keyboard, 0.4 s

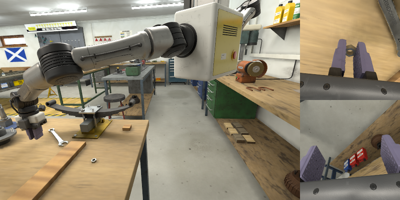R 381 47 1228, 0 100 0, 72 0 69, 94. L -525 337 599, 0 100 0, 100 0 -3, 16. Base. Camera 383, -1 30 95, 100 4 0

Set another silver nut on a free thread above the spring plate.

L> d18 r22 w16 q17 x16
